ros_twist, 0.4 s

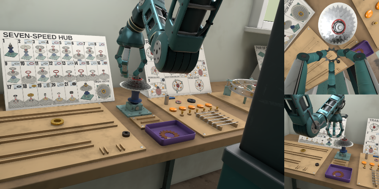R 520 -96 170, 0 0 -100, -96 -29 0, 35, tips 0 -24 151, 23 13 152, -23 14 152. Base. Camera -198 317 367, 79 -53 -32, -52 -84 11

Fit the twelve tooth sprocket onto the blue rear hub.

twist: {linear: {x: 0.083, y: -0.127, z: 0.049}, angular: {x: -0.02, y: 0.00, z: -0.15}}
gripper: {position: 0.020}
thumb: {thumb_x: 0.000, thumb_y: 0.000, thumb_z: 0.000}
index: {index_x: 0.000, index_y: 0.000, index_z: 0.000}
middle: {middle_x: 0.000, middle_y: 0.000, middle_z: 0.000}
cmd_vel: {linear: {x: 0.000, y: 0.000}, angular: {z: 0.000}}
